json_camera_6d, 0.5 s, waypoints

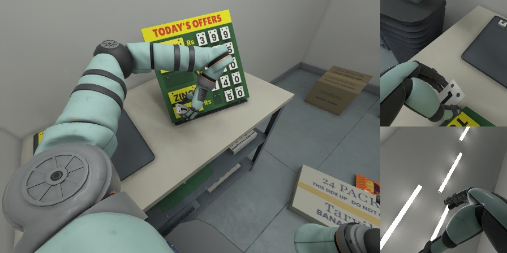R 238 84 117, -34 -85 -40, 68 6 -73, 81, tips 13 -10 103, 18 89 104, 3 90 105. L -26 -64 548, -62 26 74, -8 -96 26, 33, tips 12 -16 105, 17 -61 105, 4 -61 105. Base. Head 39 42. Camera 483, -10 -65 -75
{"right": {"position": [0.238, 0.084, 0.117], "rotation": [-0.644, 0.519, -0.562, 0.684, 0.063, -0.726], "gripper": 0.081, "thumb": [0.013, -0.010, 0.103], "index": [0.018, 0.089, 0.104], "middle": [0.003, 0.090, 0.105]}, "left": {"position": [-0.026, -0.064, 0.548], "rotation": [-0.780, -0.099, -0.617, -0.084, -0.962, 0.261], "gripper": 0.033, "thumb": [0.012, -0.016, 0.105], "index": [0.017, -0.061, 0.105], "middle": [0.004, -0.061, 0.105]}, "base": [0.000, 0.000, 0.000], "head": [0.680, 0.733]}

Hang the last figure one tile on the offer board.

{"right": {"position": [0.238, 0.085, 0.117], "rotation": [-0.644, 0.518, -0.563, 0.685, 0.062, -0.726], "gripper": 0.081, "thumb": [0.013, -0.010, 0.103], "index": [0.018, 0.089, 0.104], "middle": [0.003, 0.090, 0.105]}, "left": {"position": [0.050, -0.082, 0.570], "rotation": [-0.748, -0.536, -0.390, 0.465, -0.844, 0.267], "gripper": 0.018, "thumb": [0.014, -0.035, 0.100], "index": [0.017, -0.049, 0.102], "middle": [0.004, -0.054, 0.103]}, "base": [0.000, 0.000, 0.000], "head": [0.679, 0.733]}
